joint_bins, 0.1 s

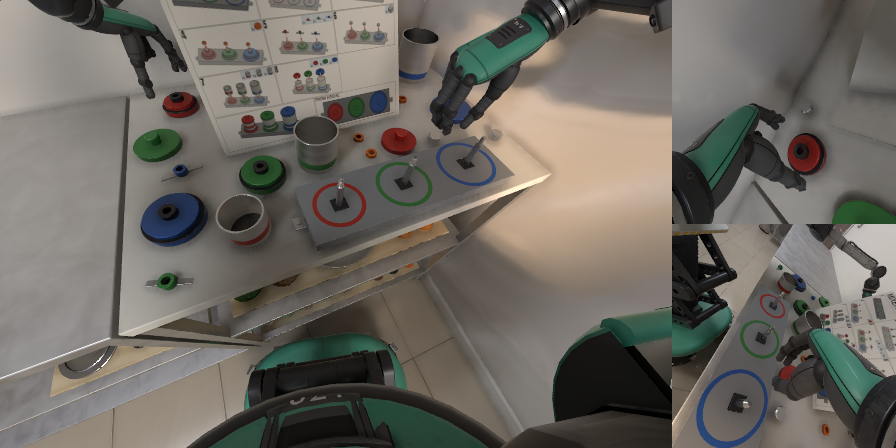R joints 131 69 -112 95 135 -81 -73, 489 -270 111, 0 0 -100, -10 99 0, 24, tips 15 28 124, 24 66 125, 7 66 125, -10 40 66, -21 39 60. L joints 96 35 -65 50 78 -63 -12, 753 279 68, 2 0 -100, -93 37 -2, 94, tips 15 10 124, 22 -102 126, 4 -96 126, -10 -40 66, -21 -39 59. Torso joints 151. Base. Camera 183 -11 351, 48 -10 -87, -14 -99 4

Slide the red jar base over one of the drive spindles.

128 128 128 128 128 128 128 63 128 128 128 128 128 128 128 128 128 128 128 128 128 128 128 128 128 128 128 128 128 128 255 128 128 128 128 128 128 128 128 128 128 128 128 128 128 128 128 128 128 128
